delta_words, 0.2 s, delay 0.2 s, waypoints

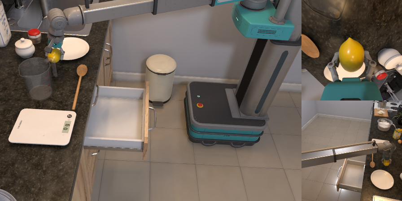R -378 822 1095, -21 98 1, -98 -21 4, 53. Camera 1808, 5 70 71, 100 -8 0

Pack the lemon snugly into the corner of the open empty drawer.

R right 20 near 10 ccw 4 tipright 5 close 6
